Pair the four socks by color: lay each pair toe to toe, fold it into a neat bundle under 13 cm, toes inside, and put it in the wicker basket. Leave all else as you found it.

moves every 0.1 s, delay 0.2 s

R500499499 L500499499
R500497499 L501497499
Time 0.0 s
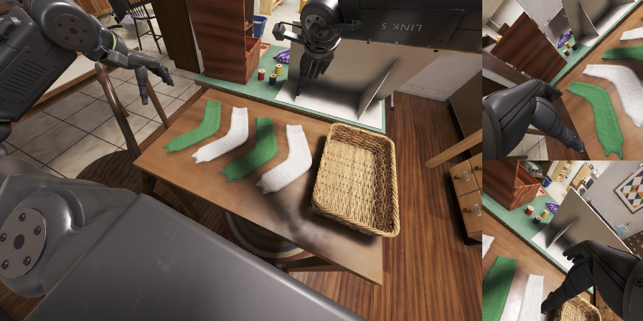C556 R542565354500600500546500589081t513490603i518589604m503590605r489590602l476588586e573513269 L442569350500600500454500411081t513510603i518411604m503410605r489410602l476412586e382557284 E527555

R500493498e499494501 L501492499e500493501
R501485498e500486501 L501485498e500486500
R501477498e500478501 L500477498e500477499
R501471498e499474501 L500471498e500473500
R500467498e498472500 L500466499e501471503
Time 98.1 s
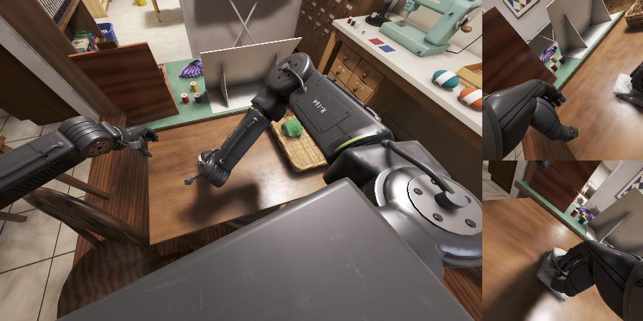C560 R467644322489599508474490596029t513519604i517561605m503560605r489560602l477560592e531561331 L424617328511599500496501400050t513492604i518430605m503430605r490429602l477428592e379564241 E475559

R505483485498496503500t500498500i500501500m500501500r500502500l500501499e485467499
R503473501497493505500i500502500m500502500r500502500l500502500e508461503
R499473521495491504500t500491500i500509500m500509499r500509500l501507500e530468507
R496481534494490502500t500498500i500502500m500502500r500502500l500502500e541481508
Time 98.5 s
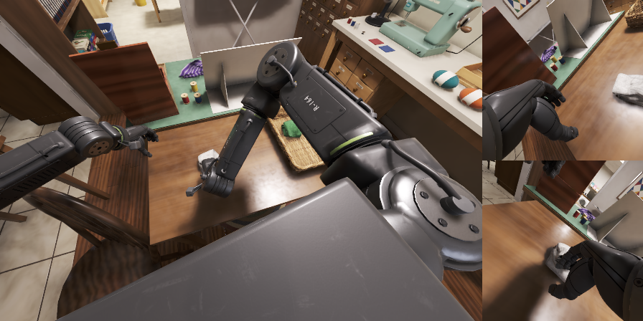C560 R469641314487599506471490595041t513513604i517566605m503566605r489567602l477568592e523555329 L424617328511599501496501400050t513492604i518430605m503430605r490429602l477428592e379564241 E475559

R494490542494491500500t500494500i500505500m500505500r500505500l501503500e543496507
R494494543494492499500t500491500i500509500m500509500r500508500l500506498e539505505
R495496537496493499500t500486500i500515500m500515500r500512500l500511496e530508503
R497497528497495499500t500485499i500514499m500515500r500515500l500510496e524510502
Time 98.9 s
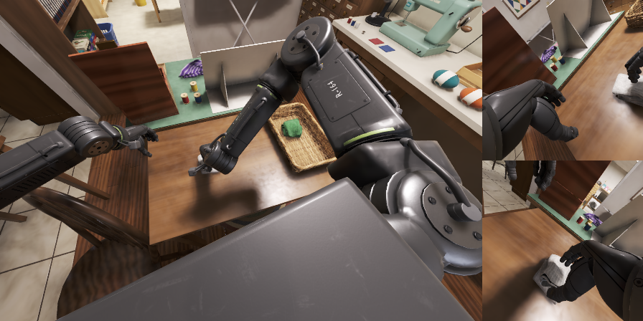C560 R467635325485599498461496592053t513506604i517572605m503572605r489573602l477574592e534547332 L424617328511599501496501400050t513492604i518430605m503430605r490429602l477428592e378564241 E475559

R498498516m500510500
Ri500504499
Rl499505497
R501500500500500500500
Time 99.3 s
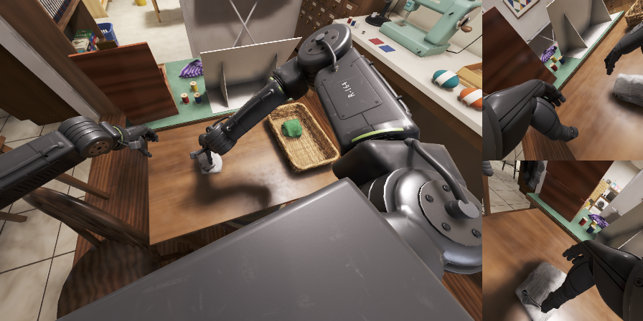C560 R466634334486599493456500590081t512490603i517588604m503589605r489589603l477583588e543549332 L424617328510599501496501400050t513492604i518430605m503430605r490429602l477428592e378564240 E475559

hold
hold
R499506501502502497500
R497513502503505495500
R495522503503506493500e477521498
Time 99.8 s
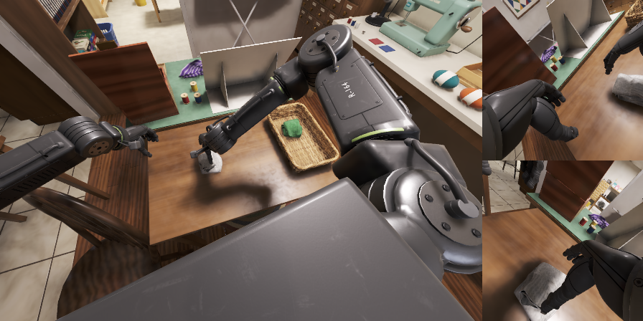C560 R466635334486599493456500590081t512490603i517589604m503589605r489589602l477585587e544550332 L424617328510599501496501400050t513492604i518430605m503430605r490429602l477428592e379564240 E475559

R495527503503506493500e480529497
R497529502502504495500
R499528500
R500525499
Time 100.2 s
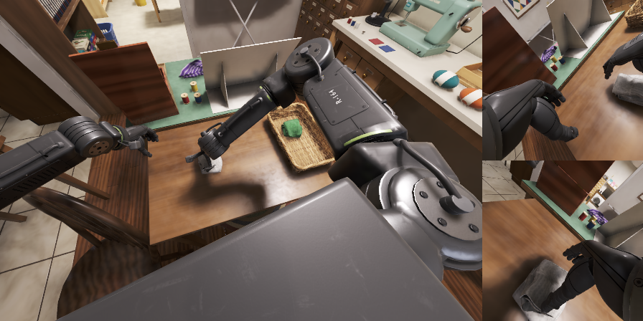C560 R464642336494600497462500592081t512490603i517589604m503589605r489589602l477585587e538555332 L424617328510599501496501400050t513492604i518430605m503430605r490429602l477428592e379564241 E475559

R501521499
R501513499
hold
R501503499
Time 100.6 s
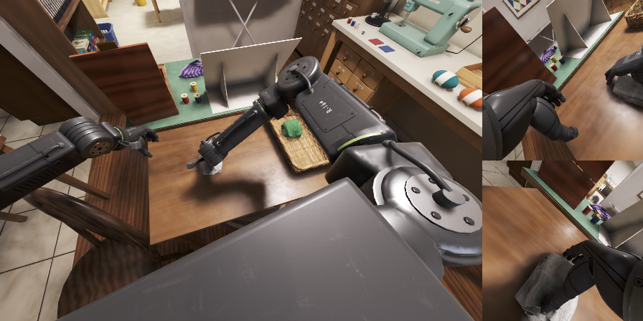C560 R464651336495600498463500593081t512488603i517589604m503589605r489589602l477585587e535563331 L424617328510599501496501400050t513492604i518430605m503430605r490429602l477428592e379564241 E475559

Rt500507502i500491501m500495500r500495500l500494503
Rt500513502i500485501m500489500r500489500l500489504
Rt500514502i500486501m500488500r500489500l500489504
Rt500516502i500488500m500488500r500489500l500490502
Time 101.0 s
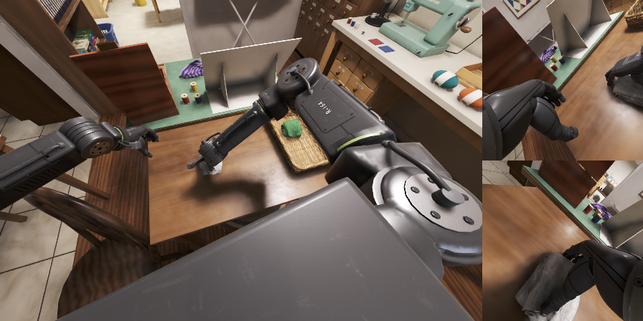C560 R464651336495600497463501593081t512488603i517584605m503587605r489586603l477581589e535564331 L424617328511599501496501400050t513492604i518430605m503430605r490429602l477428592e379564241 E475559

R501503501t500504501i500493500m500488500r500489500
Rm500489500r500489500l500496500
Ri500496500m500495500r500496500
Rt500508502i500498500m500500499r500494500l500497500
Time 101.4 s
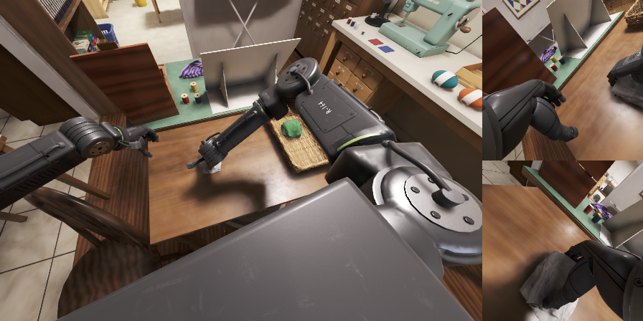C559 R464651336495600497463501593064t512494604i517570605m503571605r489571603l477569592e535564332 L424617328510599501496501400050t513492604i518430605m503430605r490429602l477428592e378564241 E475559

Rt501519502i500493499m500499499l500497500
Rt501529501i500490499m500496499
Rt501531500i500489498m500494499
Rt501529499i500491499m500494500r500497500l500497500
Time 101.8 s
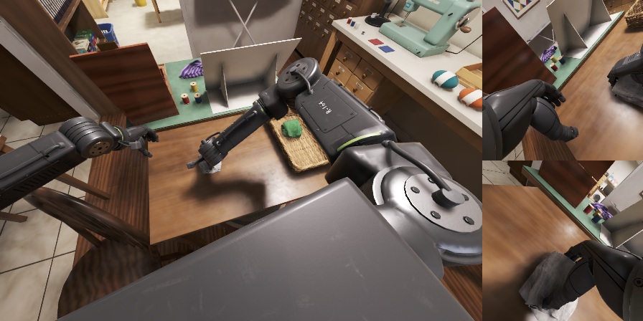C560 R464651336496600496463502593061t512494604i517566605m503568605r489565603l477567592e535564331 L424617328510599501496501400050t513492604i518430605m503430605r490429602l477428592e379564241 E475559

Rt502524496i500491498m500493499r500494500l500494500
Rt502519496i500491499m500491500r500490500l500490500
R501500501t501510498m500492500r500489499l500490500
R501491500t500503499i500495500r500491499l500491500
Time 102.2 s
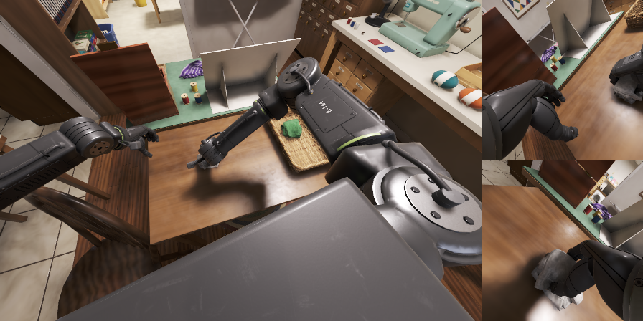C559 R464651336495600497463501593025t513519604i517554603m503559604r489560603l477561592e535564332 L423617328511599501496501400050t513492604i518430605m503430605r490429602l477428592e378564241 E475559

R503479500501500501500t500501500i500496500m500497500r500493500l500494500e506484503
R506466500500500502500t500501500m500498500r500495500l500496500e512476504
R512457500499500504500t500500501i500497500l500497500e522471504
R518453501498500506500m500498500r500497500l500497500e534470504
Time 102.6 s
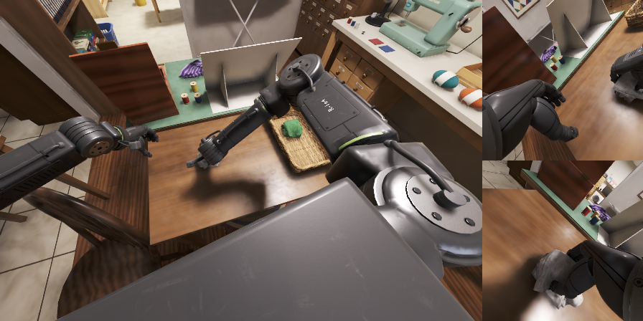C560 R465647336495600497463500593021t513519604i518552605m503553604r489550603l477551592e536562331 L424617328511599500496501400050t513492604i518430605m503430605r490429602l477428592e379564240 E475559

R521458501498500507500r500497500
R518467501498500506500m500498501r500497500l500498500
R512478501498500504500i500497500r500497499
R507489500m500498500l500498500
